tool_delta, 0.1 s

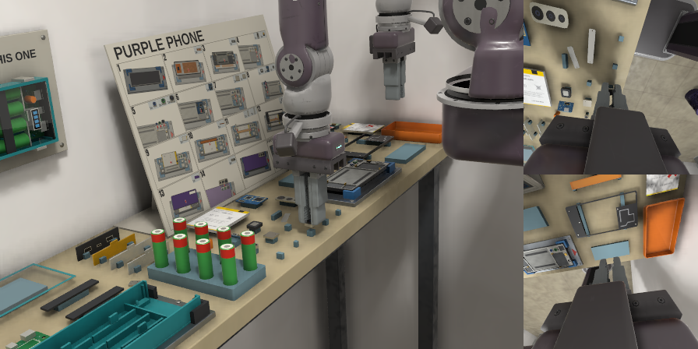R 246 267 1288, 0 100 -1, 56 0 83, 12. L 48 361 907, 0 100 0, 84 0 -55, 10. Base. Camera 394, -2 31 95, 100 7 0

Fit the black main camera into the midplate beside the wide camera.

R500500500 L503499485500500500497 B500500500
